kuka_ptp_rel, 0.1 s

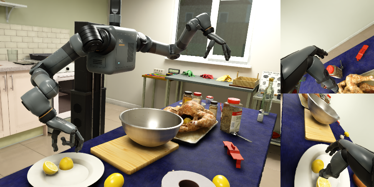R joints -53 20 43 123 84 -79 -72, 156 -489 87, 0 1 -100, 83 56 1, 62, tips 17 8 124, 27 86 125, 6 86 124, -13 40 67. L joints 46 65 -19 122 61 -97 49, 570 235 445, 0 0 -100, -100 0 0, 96, tips 17 13 122, 29 -106 123, 6 -107 125, -18 -107 121. Torso joints 710. Base. Camera 746 -1129 509, -41 89 -22, 90 43 6

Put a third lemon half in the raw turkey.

R: GRIP(61.9)
